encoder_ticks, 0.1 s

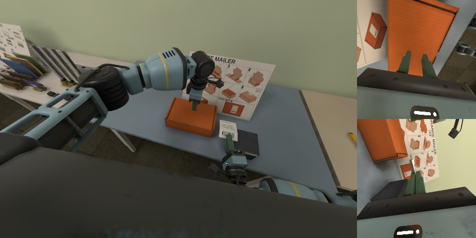R joints 67 46 -106 126 -58 -88 14, 425 -156 881, 99 11 0, 0 1 100, 0. L joints 103 5 -85 65 80 -89 -37, 563 3 901, -1 0 -100, -99 10 1, 28. Torso joints 439. Base. Head 10 55. Camera 167 13 1339, 56 10 -82, 18 -98 0
2808,2567,837,3487,1387,1049,2211,0,3222,2108,1076,2787,2961,1032,1632,28,439,0,0,2048,2165,2673

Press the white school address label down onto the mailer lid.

2830,2457,879,3409,1457,1055,2176,0,3233,2046,1080,2648,2964,1040,1555,28,438,0,0,2048,2165,2673
